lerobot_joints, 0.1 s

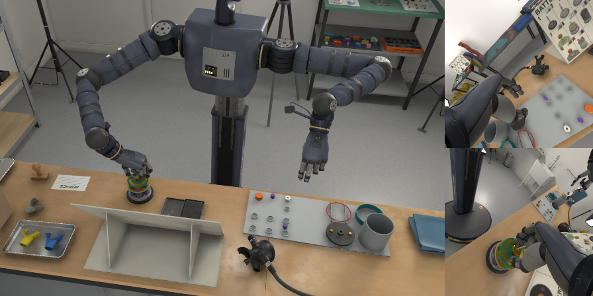R joints 63 46 -72 85 108 -80 -83, 491 -190 102, 0 0 -100, -43 90 0, 30, tips 15 24 124, 24 69 125, 7 69 125, -10 40 66, -22 39 60. L joints 88 93 -88 128 67 -60 41, 440 379 234, 0 0 -100, -100 0 0, 31, tips 15 -24 125, 24 -70 126, 6 -70 125, -10 -40 66, -21 -39 59. Torso joints 829. Base. Camera 1375 335 1112, -73 -18 -66, -26 96 3
{"right_j1.pos": 62.9, "right_j2.pos": 45.6, "right_j3.pos": -72.1, "right_j4.pos": 84.8, "right_j5.pos": 108.3, "right_j6.pos": -80.0, "right_j7.pos": -83.0, "right_grip.pos": 31, "right_thumb_x.pos": 15.1, "right_thumb_y.pos": 24.1, "right_thumb_z.pos": 124.5, "right_index_x.pos": 23.9, "right_index_y.pos": 69.0, "right_index_z.pos": 125.2, "right_middle_x.pos": 6.7, "right_middle_y.pos": 69.0, "right_middle_z.pos": 125.1, "right_ring_x.pos": -10.3, "right_ring_y.pos": 40.1, "right_ring_z.pos": 66.3, "right_little_x.pos": -21.7, "right_little_y.pos": 38.6, "right_little_z.pos": 59.6, "left_j1.pos": 87.8, "left_j2.pos": 93.5, "left_j3.pos": -87.9, "left_j4.pos": 128.4, "left_j5.pos": 66.6, "left_j6.pos": -60.1, "left_j7.pos": 41.0, "left_grip.pos": 32, "left_thumb_x.pos": 15.4, "left_thumb_y.pos": -24.1, "left_thumb_z.pos": 124.7, "left_index_x.pos": 24.0, "left_index_y.pos": -69.8, "left_index_z.pos": 125.7, "left_middle_x.pos": 6.3, "left_middle_y.pos": -70.0, "left_middle_z.pos": 125.2, "left_ring_x.pos": -10.2, "left_ring_y.pos": -40.0, "left_ring_z.pos": 66.1, "left_little_x.pos": -21.1, "left_little_y.pos": -38.7, "left_little_z.pos": 59.3, "t1.pos": 829.0, "forward.pos": 0.0, "left.pos": 0.0, "turn_left.pos": 0.0}

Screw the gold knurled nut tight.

{"right_j1.pos": 62.9, "right_j2.pos": 45.6, "right_j3.pos": -72.1, "right_j4.pos": 84.9, "right_j5.pos": 108.2, "right_j6.pos": -80.0, "right_j7.pos": -82.7, "right_grip.pos": 21, "right_thumb_x.pos": 15.0, "right_thumb_y.pos": 29.1, "right_thumb_z.pos": 124.5, "right_index_x.pos": 23.9, "right_index_y.pos": 64.1, "right_index_z.pos": 125.2, "right_middle_x.pos": 6.7, "right_middle_y.pos": 64.1, "right_middle_z.pos": 125.1, "right_ring_x.pos": -9.9, "right_ring_y.pos": 40.1, "right_ring_z.pos": 65.8, "right_little_x.pos": -21.4, "right_little_y.pos": 38.6, "right_little_z.pos": 59.7, "left_j1.pos": 87.8, "left_j2.pos": 93.5, "left_j3.pos": -87.9, "left_j4.pos": 128.4, "left_j5.pos": 66.6, "left_j6.pos": -60.1, "left_j7.pos": 41.0, "left_grip.pos": 32, "left_thumb_x.pos": 15.4, "left_thumb_y.pos": -24.1, "left_thumb_z.pos": 124.7, "left_index_x.pos": 23.9, "left_index_y.pos": -69.9, "left_index_z.pos": 125.6, "left_middle_x.pos": 6.2, "left_middle_y.pos": -70.0, "left_middle_z.pos": 125.2, "left_ring_x.pos": -9.8, "left_ring_y.pos": -40.7, "left_ring_z.pos": 66.5, "left_little_x.pos": -20.8, "left_little_y.pos": -38.7, "left_little_z.pos": 59.3, "t1.pos": 829.0, "forward.pos": 0.0, "left.pos": 0.0, "turn_left.pos": 0.0}
